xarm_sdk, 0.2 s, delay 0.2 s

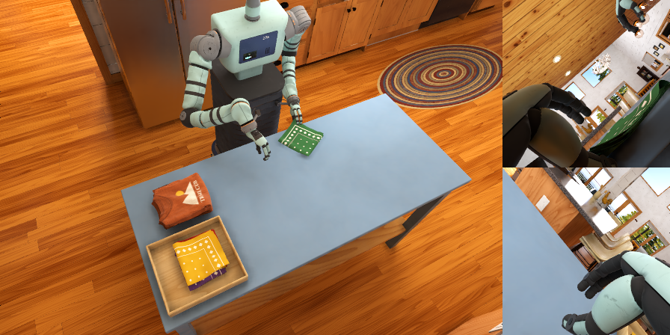R 542 -199 1011, 26 5 -97, 95 16 26, 31, tips 13 17 104, 17 61 106, 3 61 106. L 351 98 866, 79 -22 -57, -55 15 -82, 56, tips 13 -5 105, 18 -74 106, 3 -74 105. Base. Camera 1237 -628 2098, -50 27 -82, 44 90 3
right.set_servo_cartesian([542.4, -198.6, 1010.8, 164.8, -0.4, 99.9])
right.set_gripper_position(331)
right.move_thumb(12.6, 17.3, 104.4)
right.move_index(17.4, 61.1, 105.8)
right.move_middle(3.3, 61.5, 105.5)
left.set_servo_cartesian([351.1, 98.0, 866.3, -125.0, -0.1, -105.5])
left.set_gripper_position(590)
left.move_thumb(13.0, -5.0, 104.8)
left.move_index(17.9, -73.5, 105.6)
left.move_middle(3.2, -73.6, 105.4)
base.move(0.0, 0.0, 0.0)

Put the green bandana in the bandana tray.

right.set_servo_cartesian([542.5, -198.4, 1010.8, 164.8, -0.3, 99.9])
right.set_gripper_position(330)
right.move_thumb(12.5, 17.4, 104.5)
right.move_index(17.4, 61.0, 105.8)
right.move_middle(3.3, 62.2, 105.5)
left.set_servo_cartesian([348.0, 97.1, 863.1, -125.0, -0.1, -105.5])
left.set_gripper_position(507)
left.move_thumb(13.0, -13.2, 104.8)
left.move_index(17.9, -69.5, 105.6)
left.move_middle(3.3, -70.3, 105.4)
base.move(0.0, -0.2, 0.0)
